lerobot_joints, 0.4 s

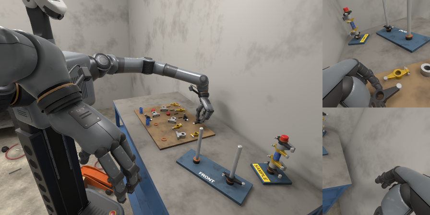R joints 58 88 -32 105 -98 79 -146, 549 -257 331, 0 0 -100, 100 0 0, 96, tips 17 -13 122, 29 106 123, 6 107 125, -18 107 121. L joints 41 77 -46 63 123 -66 -39, 570 486 64, -22 -25 -94, -87 48 7, 10, tips 16 -27 123, 25 -63 125, 6 -44 69, -13 -40 61. Torso joints 688. Base. Camera 743 -440 586, -38 81 -44, 90 44 3
{"right_j1.pos": 58.0, "right_j2.pos": 87.8, "right_j3.pos": -31.9, "right_j4.pos": 105.4, "right_j5.pos": -98.0, "right_j6.pos": 79.1, "right_j7.pos": -146.4, "right_grip.pos": 100, "right_thumb_x.pos": 16.8, "right_thumb_y.pos": -12.7, "right_thumb_z.pos": 121.9, "right_index_x.pos": 29.1, "right_index_y.pos": 106.0, "right_index_z.pos": 123.5, "right_middle_x.pos": 5.6, "right_middle_y.pos": 107.0, "right_middle_z.pos": 124.6, "right_ring_x.pos": -18.0, "right_ring_y.pos": 106.8, "right_ring_z.pos": 121.1, "left_j1.pos": 41.1, "left_j2.pos": 76.7, "left_j3.pos": -46.1, "left_j4.pos": 63.3, "left_j5.pos": 123.0, "left_j6.pos": -65.6, "left_j7.pos": -39.2, "left_grip.pos": 10, "left_thumb_x.pos": 15.6, "left_thumb_y.pos": -26.9, "left_thumb_z.pos": 123.2, "left_index_x.pos": 24.9, "left_index_y.pos": -62.7, "left_index_z.pos": 125.1, "left_middle_x.pos": 5.6, "left_middle_y.pos": -44.1, "left_middle_z.pos": 68.6, "left_ring_x.pos": -13.2, "left_ring_y.pos": -40.4, "left_ring_z.pos": 61.0, "t1.pos": 688.0, "forward.pos": 0.0, "left.pos": 0.0, "turn_left.pos": 0.0}

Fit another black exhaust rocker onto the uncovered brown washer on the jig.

{"right_j1.pos": 58.0, "right_j2.pos": 87.6, "right_j3.pos": -31.9, "right_j4.pos": 105.3, "right_j5.pos": -98.1, "right_j6.pos": 79.1, "right_j7.pos": -146.4, "right_grip.pos": 100, "right_thumb_x.pos": 16.8, "right_thumb_y.pos": -12.7, "right_thumb_z.pos": 121.9, "right_index_x.pos": 29.1, "right_index_y.pos": 105.9, "right_index_z.pos": 123.5, "right_middle_x.pos": 5.6, "right_middle_y.pos": 107.0, "right_middle_z.pos": 124.6, "right_ring_x.pos": -18.0, "right_ring_y.pos": 106.8, "right_ring_z.pos": 121.1, "left_j1.pos": 40.5, "left_j2.pos": 94.1, "left_j3.pos": -51.6, "left_j4.pos": 96.9, "left_j5.pos": 111.3, "left_j6.pos": -41.2, "left_j7.pos": 7.3, "left_grip.pos": 0, "left_thumb_x.pos": 19.0, "left_thumb_y.pos": -42.0, "left_thumb_z.pos": 119.4, "left_index_x.pos": 24.0, "left_index_y.pos": -47.8, "left_index_z.pos": 119.9, "left_middle_x.pos": 5.6, "left_middle_y.pos": -44.1, "left_middle_z.pos": 65.1, "left_ring_x.pos": -13.3, "left_ring_y.pos": -41.5, "left_ring_z.pos": 57.3, "t1.pos": 688.1, "forward.pos": 0.0, "left.pos": 0.0, "turn_left.pos": 0.0}
